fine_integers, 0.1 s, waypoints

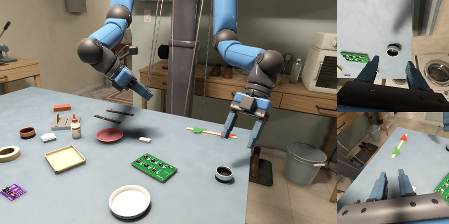R 462 88 157, -49 58 -64, 76 65 0, 28. L 533 412 105, 47 -17 -87, 34 94 0, 64. Base. Camera 1097 432 406, -85 -35 -40, -40 92 4
46195,8779,15705,-9690,-21009,-4534,2823,53314,41203,10452,4511,25829,-1148,6374,0,0,0

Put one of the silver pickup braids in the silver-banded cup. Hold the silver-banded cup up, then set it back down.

46210,8751,15673,-9674,-20968,-4535,2823,53319,41239,10587,4576,25866,-1216,6374,38,39,1
